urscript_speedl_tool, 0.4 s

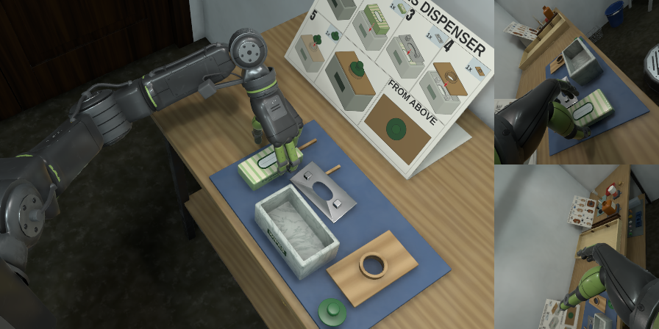R 71 513 95, 60 4 80, 74 34 -58, 96, tips 15 -12 123, 21 106 124, 4 106 125, -13 107 122, -28 104 102. L 47 903 621, 0 100 -1, -57 0 82, 73, tips 15 -2 124, 23 -89 125, 6 -91 125, -10 -40 67, -21 -39 60. Base. Camera 1741, 0 83 55, 100 0 0

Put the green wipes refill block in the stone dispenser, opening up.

speedl(in_tool([0.000, 0.000, 0.000, 0.00, 0.00, 0.00]), a=5) # right
rq_move(0) # right
set_thumb([0.000, 0.000, 0.000]) # right
set_index([0.000, 0.000, 0.000]) # right
set_middle([0.000, 0.000, 0.000]) # right
set_ring([0.000, 0.000, 0.000]) # right
set_little([0.000, 0.000, 0.000]) # right
speedl(in_tool([0.001, 0.001, 0.039, 0.00, 0.00, 0.00]), a=5) # left
rq_move(81) # left
set_thumb([0.001, -0.003, 0.001]) # left
set_index([0.002, 0.001, 0.000]) # left
set_middle([0.002, 0.002, -0.001]) # left
set_ring([0.000, 0.001, 0.000]) # left
set_little([-0.001, 0.000, 0.000]) # left
set_base([0.000, 0.000, 0.000])
